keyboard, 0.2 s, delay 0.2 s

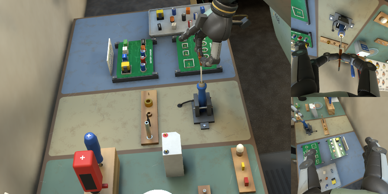R -109 552 1115, -31 67 -68, -95 -17 26, 126, tips 0 -75 145, 23 74 147, 0 74 147, -23 74 147. L 58 666 758, -37 92 -8, 26 3 -96, 3, tips 0 12 129, 23 -91 139, 0 -8 130, -23 -91 138. Camera 1692, -9 72 69, 99 13 0

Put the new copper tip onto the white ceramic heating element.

L> f1 i1 j2 x3 index 0 3 1 middle 0 -1 1 ring 0 3 2
